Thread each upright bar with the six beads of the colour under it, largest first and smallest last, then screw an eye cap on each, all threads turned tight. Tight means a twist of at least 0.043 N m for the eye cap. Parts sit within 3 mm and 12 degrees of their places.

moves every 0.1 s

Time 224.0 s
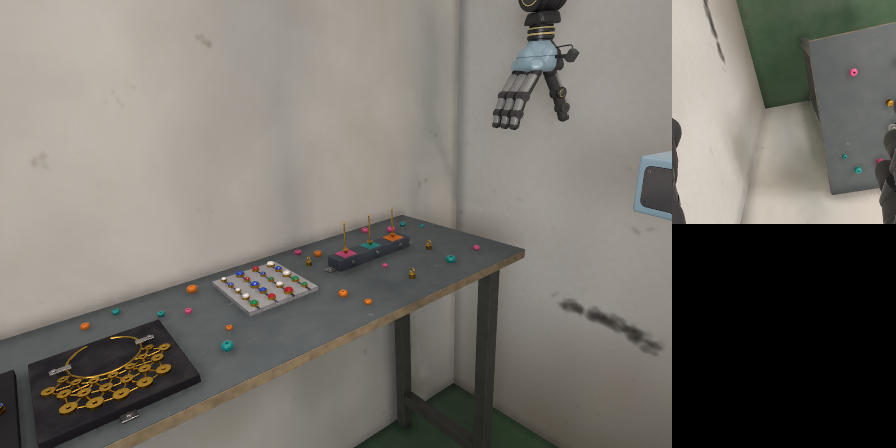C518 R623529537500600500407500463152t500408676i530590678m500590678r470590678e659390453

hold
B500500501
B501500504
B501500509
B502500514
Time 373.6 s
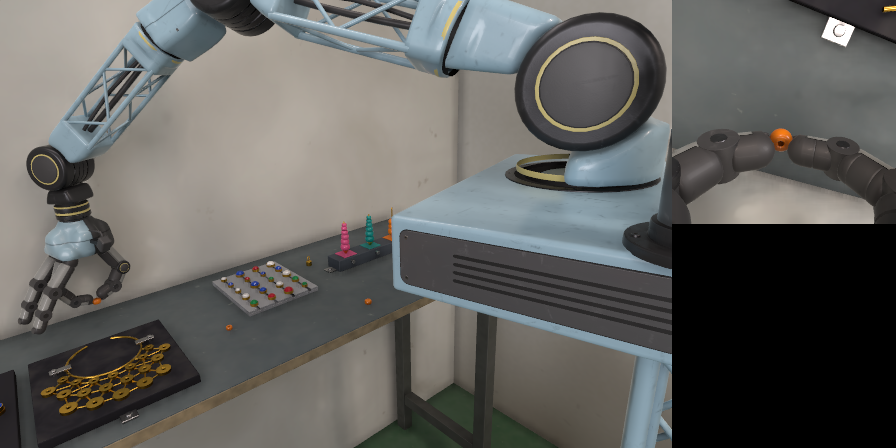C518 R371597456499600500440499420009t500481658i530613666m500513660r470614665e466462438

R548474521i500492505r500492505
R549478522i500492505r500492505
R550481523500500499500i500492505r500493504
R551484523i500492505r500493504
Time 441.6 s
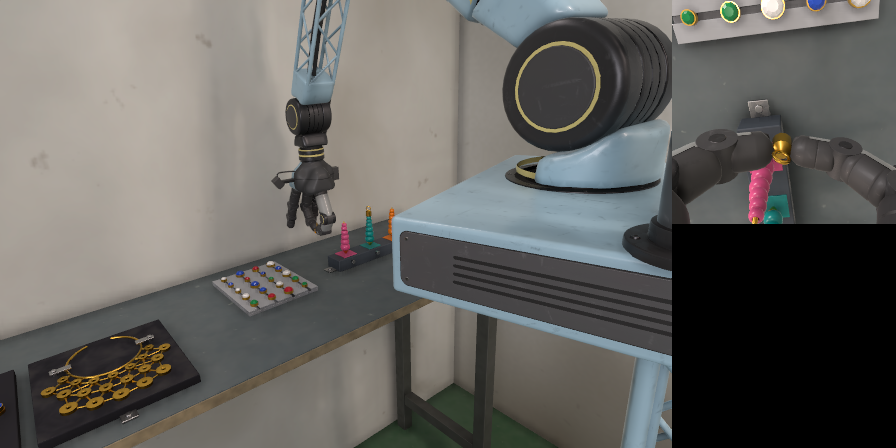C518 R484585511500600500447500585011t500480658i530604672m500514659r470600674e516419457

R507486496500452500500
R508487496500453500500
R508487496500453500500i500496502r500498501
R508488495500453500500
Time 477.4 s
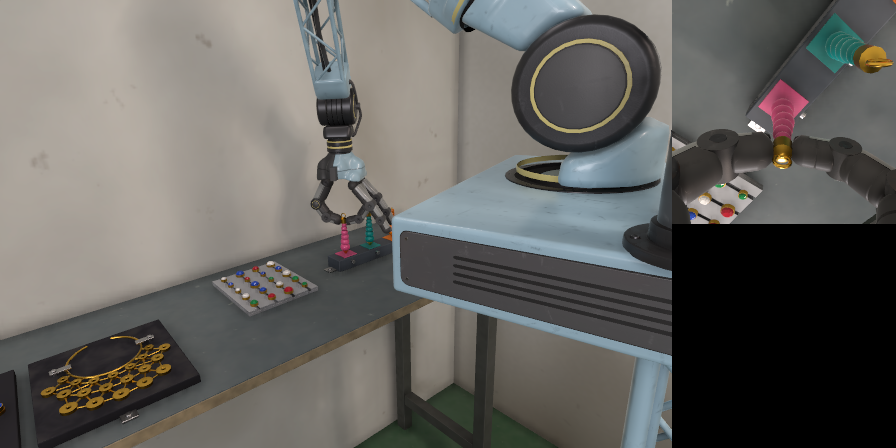C518 R501583513500600500594500466009t500481657i530610668m500514660r470610668e495423441

R500500500500528500500t500508496i500492505m500486493r500492505
R499500500500529500500i500492505m500487493r500492505
R499500500500529500500i500492504r500495503
R499500500500529500500r500495502
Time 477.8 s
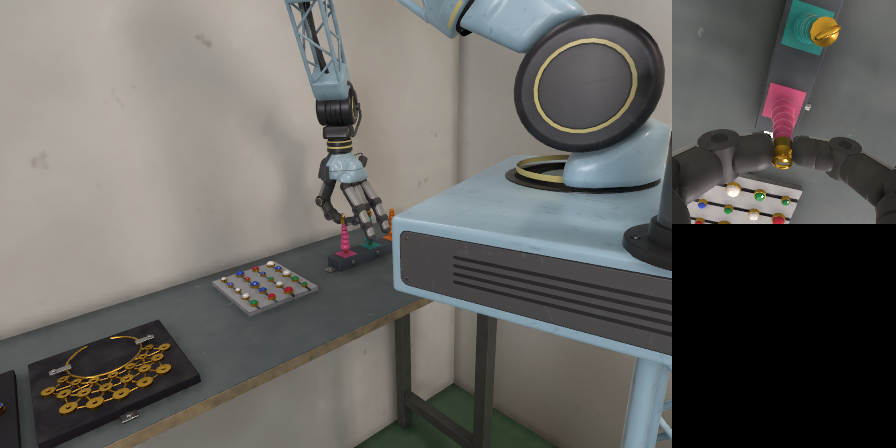C518 R501583513500600500573500432009t500482657i530600674m500514660r470602673e490426438

R499500500500529500500
R499500500500529500500i500496502r500497501
R500500500500529500500r500495502
R500500500500528500500
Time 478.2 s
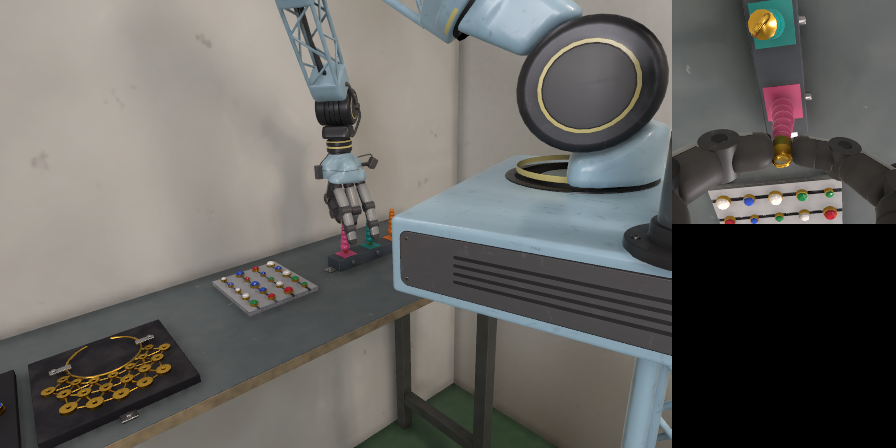C518 R500582513500600500540500408009t500482657i530596676m500514659r470597675e485429435

R500500501500529500500
R500500501500527500500
R501500501500518500500
hold
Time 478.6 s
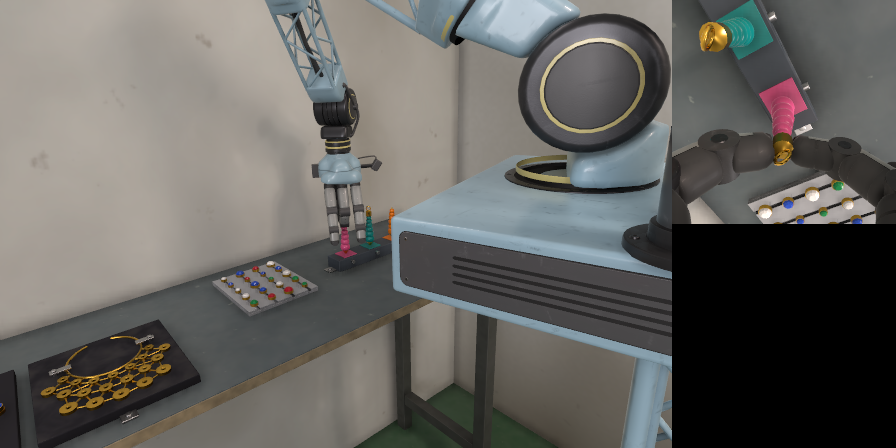C518 R500582513500600500510500401009t500482657i530595676m500514659r470595676e481432433

hold
hold
R502499500t500504498m500493497
R502497500t500500501m500499500
R502491500t500499500m500501500
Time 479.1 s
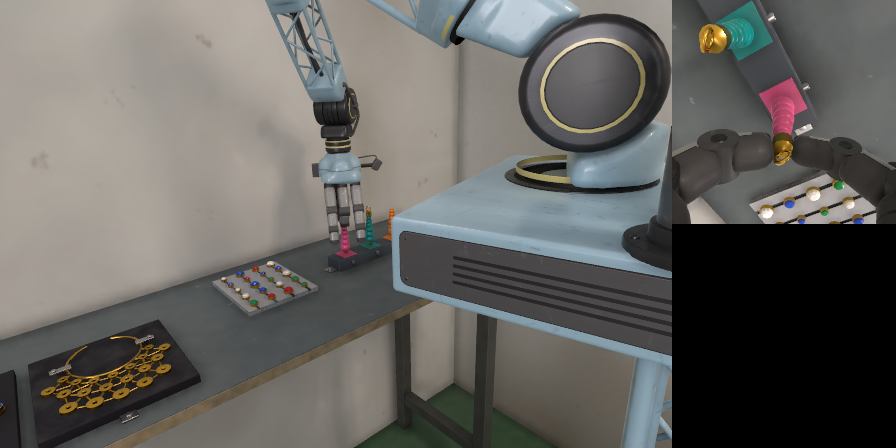C518 R500582513500600500510500401011t500481658i530595676m500515660r470595676e481432432

R503484499500497500500
R506480494500486500500t500499499m500500499
R511482487500473500500t500498499m500501499e518476494
R515487484500463500500t500495500i500511494m500506500r500511494e524473497
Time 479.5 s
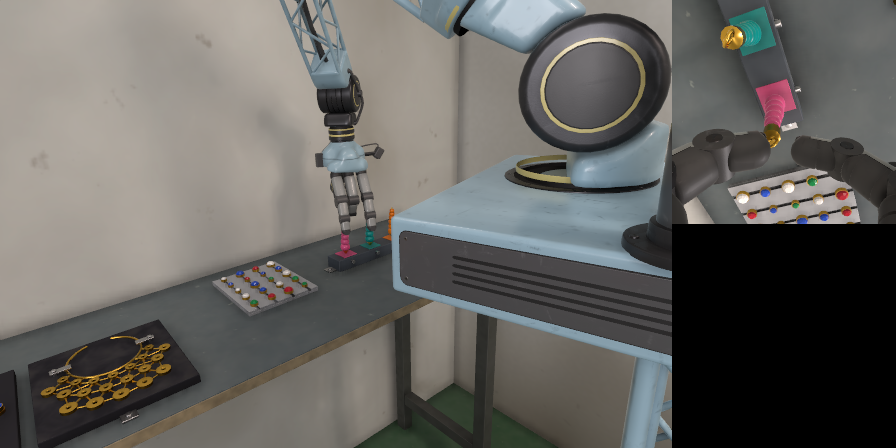C518 R503575511500600501534501406014t500478658i530595676m500516659r470595676e485425430

R518492481500458500500t500493499i500517491m500509500r500517491e528473501
R517496482500456500500t500494500i500520488m500508501r500517490
R517498484500455500500t500497500i500516489r500515490
R516499485500455500500i500513490r500513490
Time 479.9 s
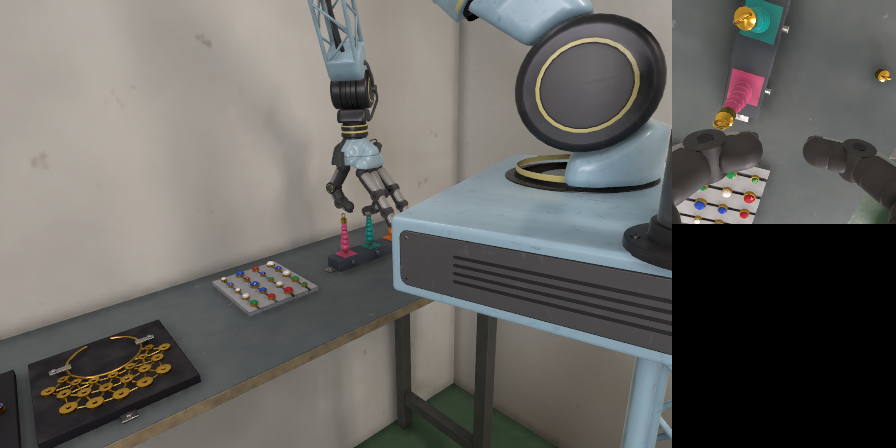C518 R510573504499600500582501443028t500473657i530616664m500524660r470615665e497415432

R516499485500455500500i500510492
R515500486500456499500r500507495
R515501487500456499500r500504497
R515502488500456500500r500502498
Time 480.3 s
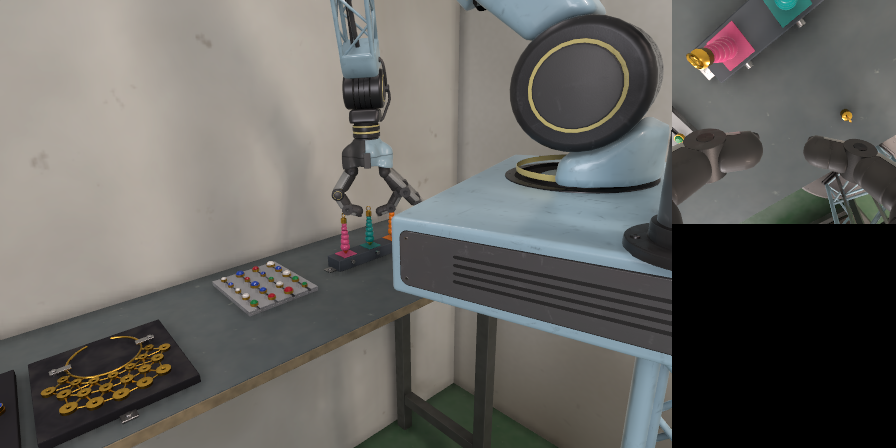C518 R516574499500600500600500494028t500473657i530624658m500524660r470624657e509408435

R516501488500456500500
R516502488500456500500r500503497
R514503488500456500500
R514504488500456500500r500505496
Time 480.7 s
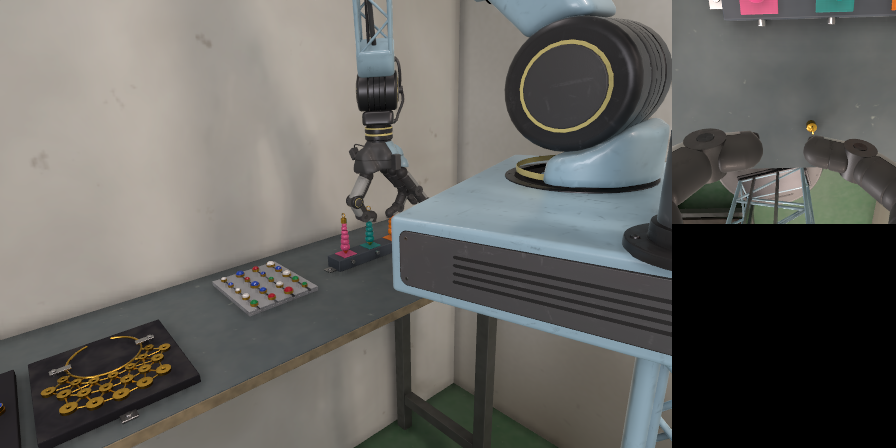C518 R523575494500600500580500559028t500473657i530624658m500524660r470622660e521403440

R515504489500456500500r500505496
R515505489500456500500r500503497
R515506490500456500500r500501499
R515507490500456500500r500501499
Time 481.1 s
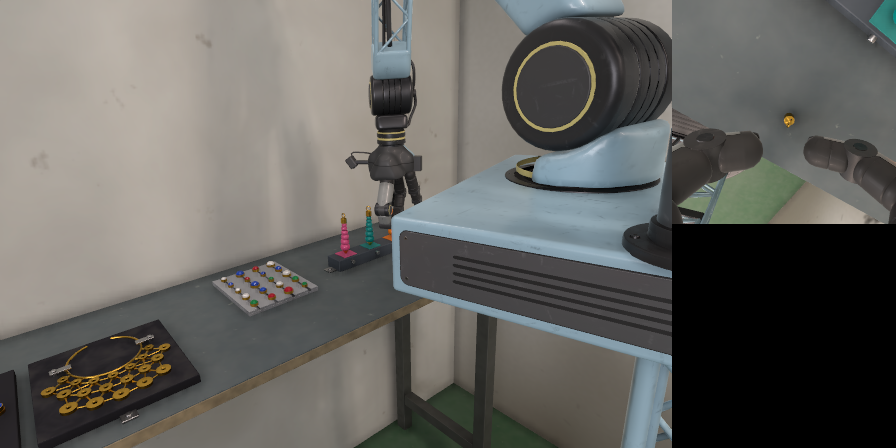C518 R528577490500600500538500592028t500473657i530624658m500524660r470623658e533401444

R514508491500456500500
R514510491500456500500
R513512492500456500500
R513513493500456500500
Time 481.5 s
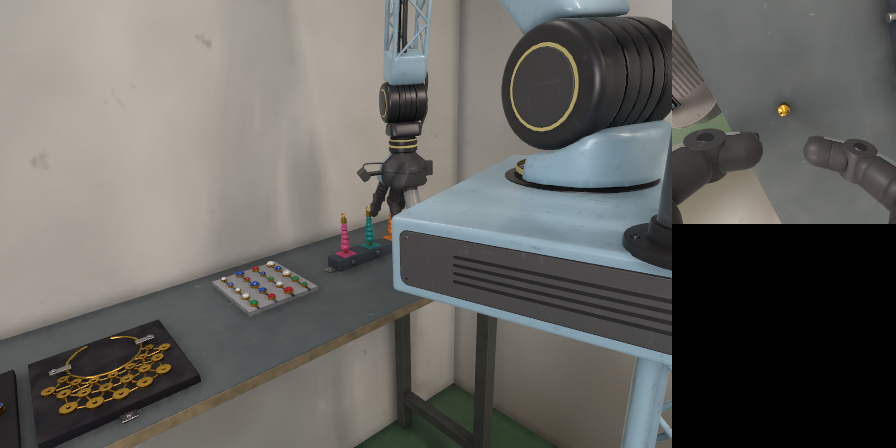C518 R534581487499600500469500595028t500473657i530624658m500524660r470623658e543402450

R512515493500456500500
R510517495501456500500
R508518498501456500500
R506520499500456500500
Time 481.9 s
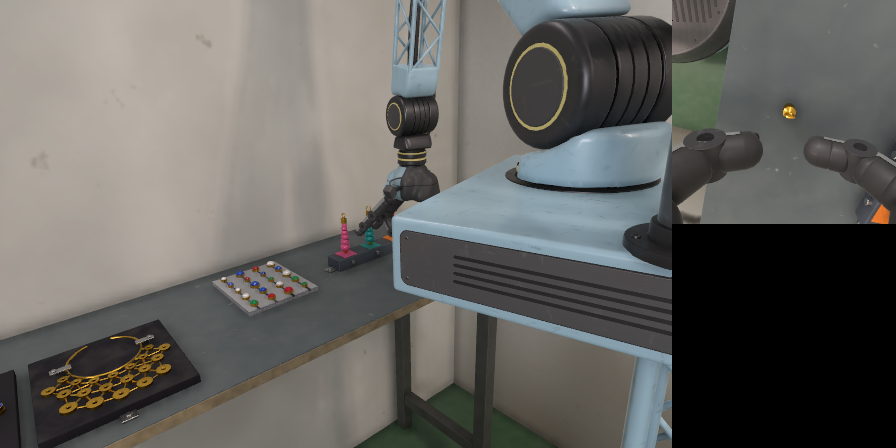C518 R538588485499600500419499559028t500473657i530624658m500524660r470623658e549406458

R504522501500456499500
R502523503500456500500
R499523505501457500500
R498520506501463500500
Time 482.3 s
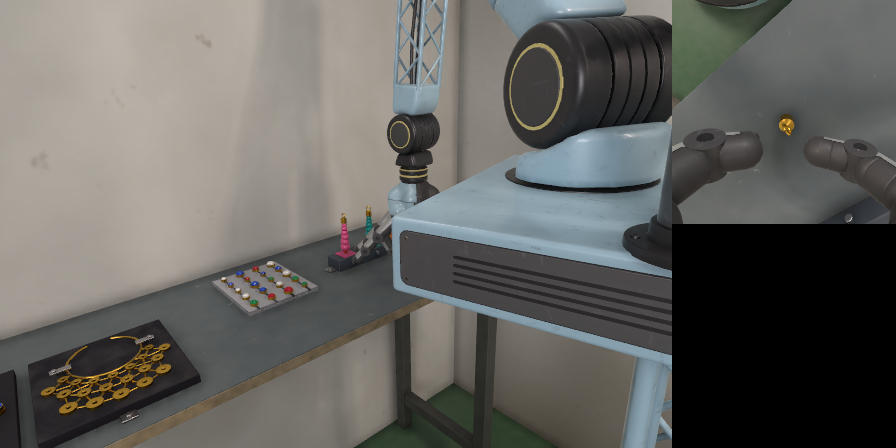C518 R539597487499600500400499502028t500473657i530624658m500524660r470623658e550413467

R497517505501471500500
R497512504500480500500
R498508503500487500500
R499504502500493500500
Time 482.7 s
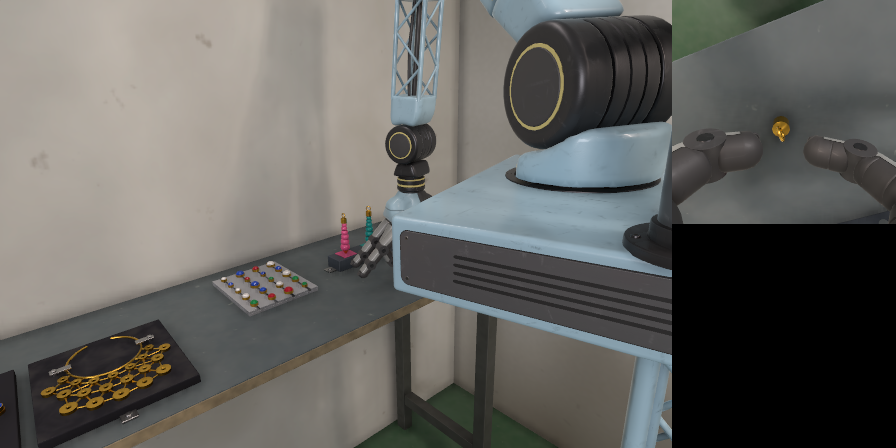C518 R538602488500600500403499475028t500473657i530624658m500524660r470623658e549418472

R499501500
hold
hold
hold
R501511501t500504500m500496500
